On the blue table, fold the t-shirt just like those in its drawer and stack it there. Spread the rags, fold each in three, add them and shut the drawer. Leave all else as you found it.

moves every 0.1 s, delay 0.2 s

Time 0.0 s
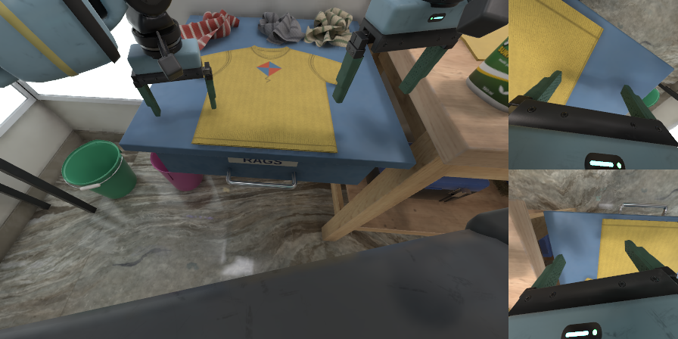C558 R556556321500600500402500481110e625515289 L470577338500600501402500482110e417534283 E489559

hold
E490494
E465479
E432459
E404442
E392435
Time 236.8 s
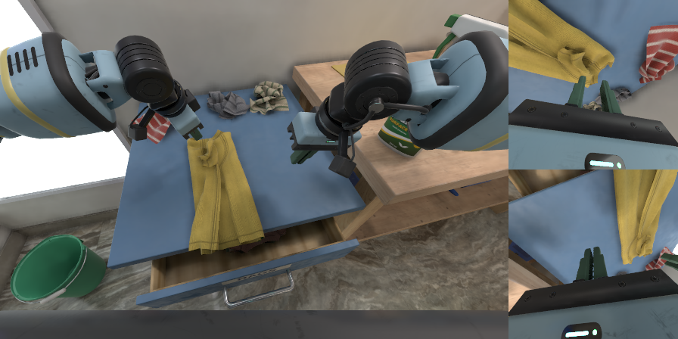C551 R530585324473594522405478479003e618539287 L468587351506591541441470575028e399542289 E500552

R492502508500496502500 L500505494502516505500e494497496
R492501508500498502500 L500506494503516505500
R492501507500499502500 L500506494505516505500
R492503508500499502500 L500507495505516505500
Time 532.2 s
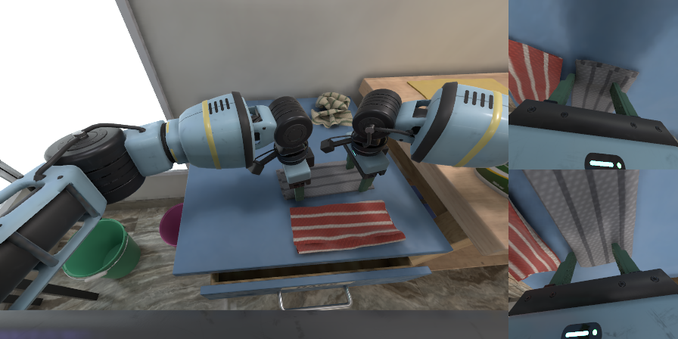C551 R577613330523597502486502599066e624545282 L534611325522598501486502599065e449560300 E500552

R500499500
R499495500 L500496500
R499490500500500500497 L500490500
R497485500 L498485500
R496482500500500501493 L496482500501501500492
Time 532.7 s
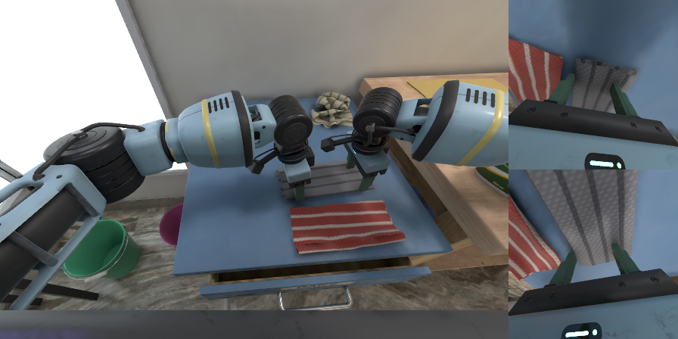C551 R577611330523597502486502599066e624544282 L535609325522598501486502599065e449559300 E500552

R491481499501499504500 L494481502505503501500
R487481497501498506493 L490482505509505502488
R481481495500497507500 L485483507511505503500
R475481493500497507493 L480482509512505503492
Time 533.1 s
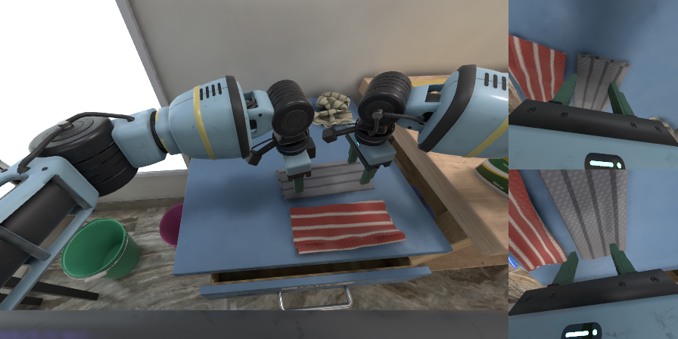C551 R574604330519598502485500599053e624542282 L533603325521598505489497599051e447556301 E500552

R469482491501498507500 L475483511511506503500e477483501
R464483490501498507493 L471484513511506503492
R459483488501497507500e487493510 L467485515511506503500
R457483487500497507497e485492511 L465486515510505503496
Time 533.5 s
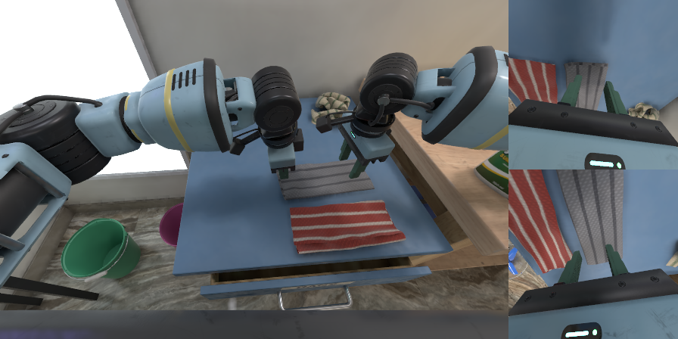C551 R561595326507600504481497598038e622540284 L522594330518596522498478597033e436548302 E500552

R463486488500498505500e486494510 L470488513508504502500
R473491492500499504500e488496508 L479492509506503502500
R486497496 L489497505
R496499499
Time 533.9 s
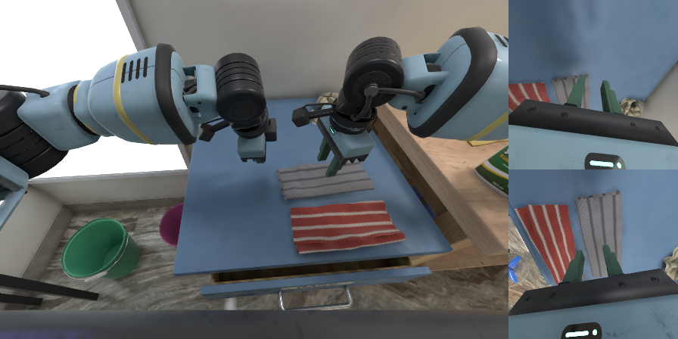C551 R546589322500600505478495597035e617537288 L509589335517593533506466594029e425544300 E500552

L500500500500500500500
hold
L500500500 B500500499
B501499490
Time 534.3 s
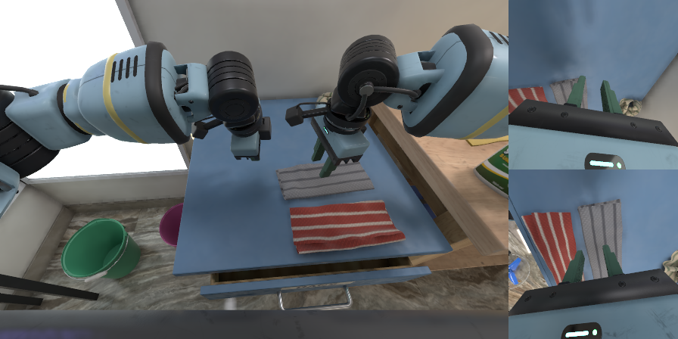C551 R544589321499600505478495597035e616537288 L508589336516593534506465593029e424544300 E500552

B503496473
B505493455
B507491443
B507490438
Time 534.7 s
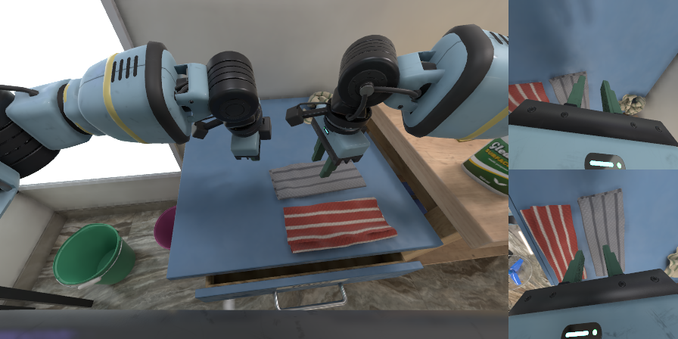C551 R545589321499600505478495597035e614537290 L508589336517593534506465593029e423544298 E500552

B507491441
B505493451
B503495468
B501498486
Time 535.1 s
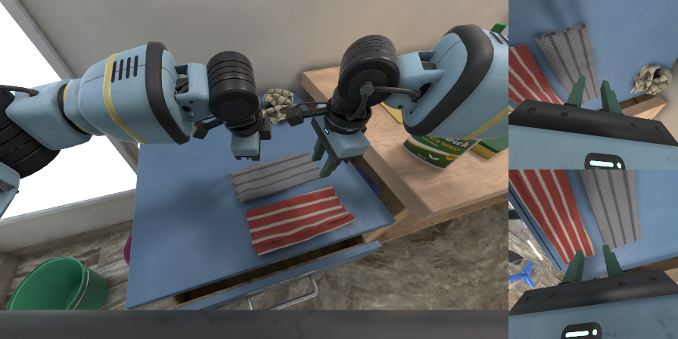C551 R544589321499600505478495597035e614537290 L508589336516593534506465594029e422544298 E500552

hold
hold
hold
hold
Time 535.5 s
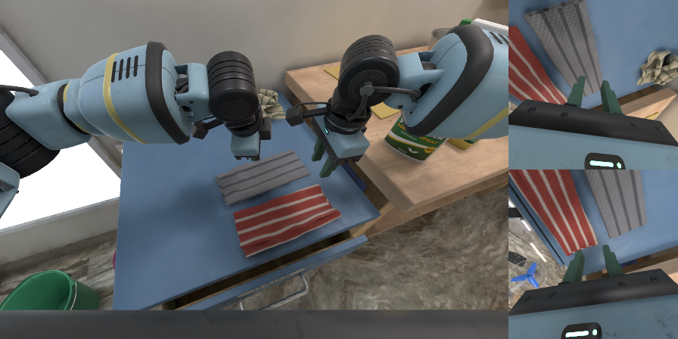C551 R544589321499600505478495597035e616537288 L508589336516593534506465593029e425544300 E500552

hold
hold
hold
L491500506502503502500
L482500512504506503500
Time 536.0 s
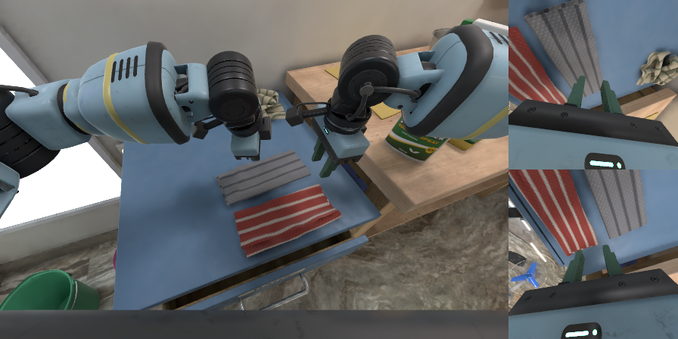C551 R545589321499600505478495597035e616537288 L508589336516593534506465593029e424544300 E500552

L473500519506509505500
L469501523508511506500
L469502526509512507500
L472502526509512507500
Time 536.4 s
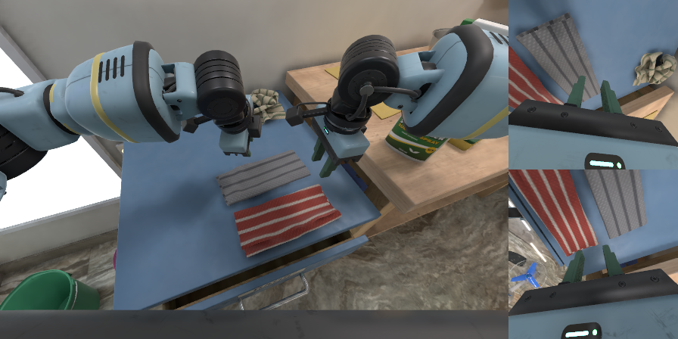C551 R545589321499600505478495597035e616537288 L502589340515592537515461591029e419544299 E500552

L476502525509512507500
L480502523508513507500
L484502521507513508500e493496497
L487502521507513509500e496495498
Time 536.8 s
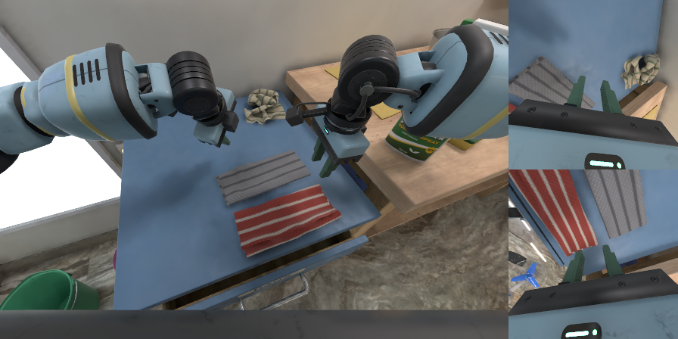C551 R545589321499600505478495597035e616537288 L488590353513587547538451579029e410544295 E500552

L490503521506513510500e502496501
L492504521506512511500
L495505522505513512500
L498504523505513512500
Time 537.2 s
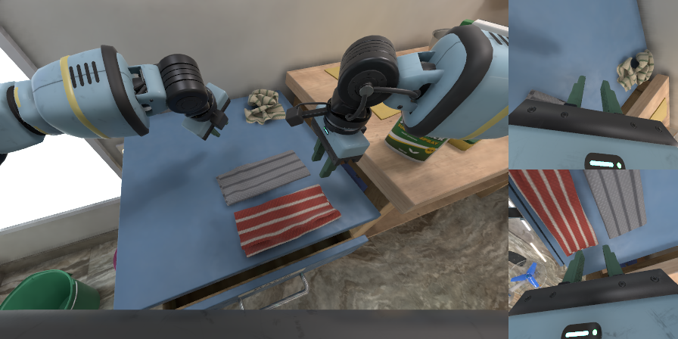C551 R545589321499600505478495597035e616537288 L483591362511584553559452565029e410542295 E500552

L502505524505513512500
L505505525505513512500
L508506526505513512500
L510507527505513512500
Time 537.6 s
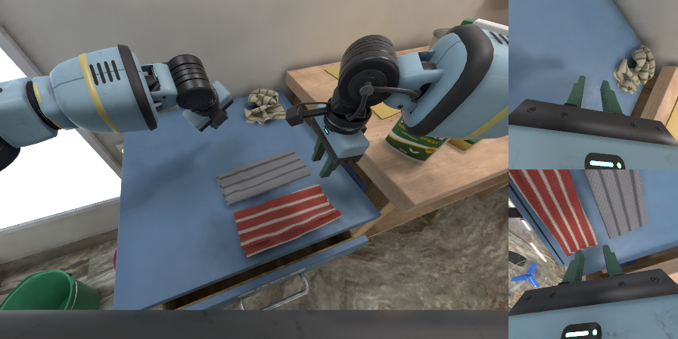C551 R545589321499600505478495597035e616537288 L483593371507582557576459550029e415542297 E500552

L514507527505513512500
L517507526506513512500
L521507526506513512500
L523508525505512512500
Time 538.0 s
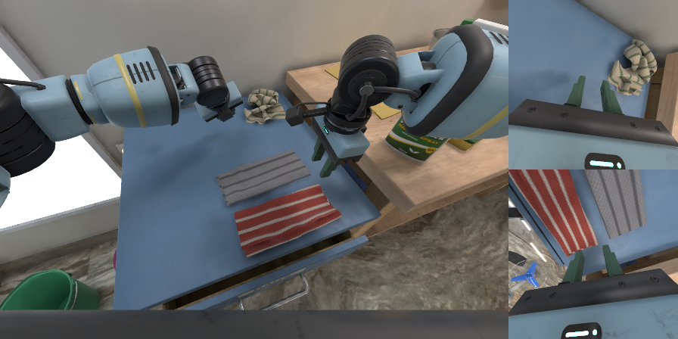C551 R545589321499600505478495597035e616537288 L488596384504579562592473529029e429543301 E500552

L521506520504510509500
L516504514503507506500
L507502507502504503500
L502501502501501501500
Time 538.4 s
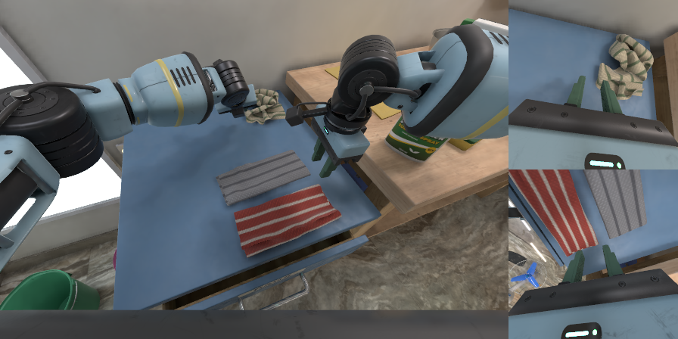C551 R544589321499600505478495597035e616537288 L496599392502575566598486513029e441545302 E500552

L500500500
hold
hold
L500502502
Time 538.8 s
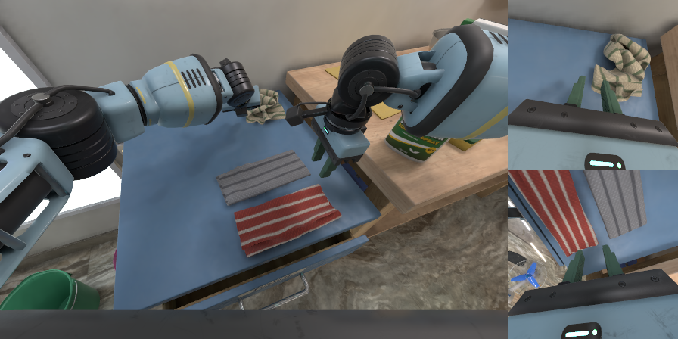C551 R545589321499600505478495597035e616537288 L498599394502574567599488510029e444546302 E500552

L500505505
L500508508
L500509510
L501510510
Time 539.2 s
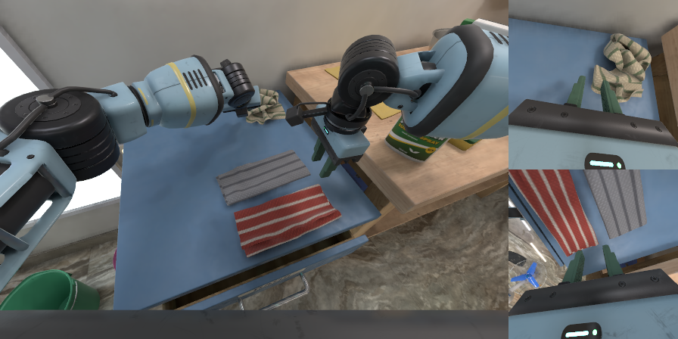C551 R545589321499600505478495597035e616537288 L498600395502574567599488510029e445547302 E500552

L501510511500500500497
L501509511
L500509510
L500509511
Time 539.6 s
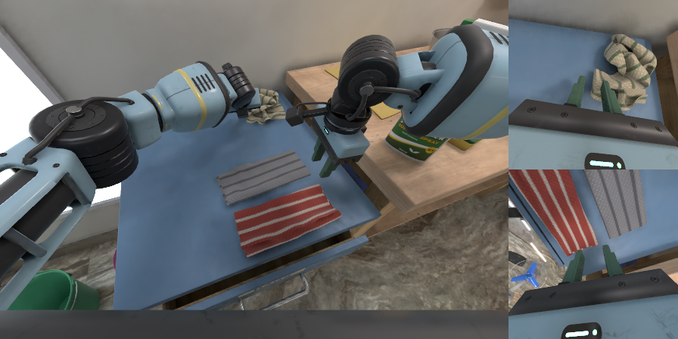C551 R545589321499600505478495597035e616537288 L498605400502574567599488510026e454552301 E500552

L500510510
L501508507
L499505503e531505490
L499502501e518502494
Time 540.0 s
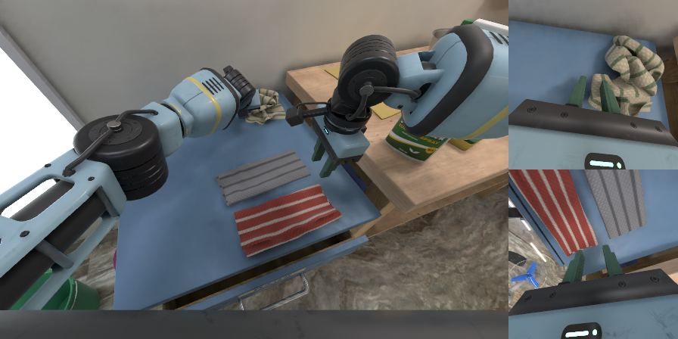C551 R545589321499600505478495597035e616537288 L498608404502575567599488510026e464555299 E500552

Le506501498
L500501500
hold
L500500500500500500494
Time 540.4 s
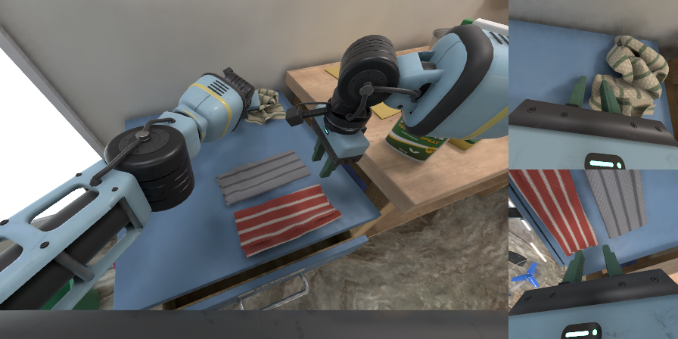C551 R545589321499600505478495597035e616537288 L498610405502575567599488510026e472556296 E500552

L500500500
hold
hold
L500500500500500500493
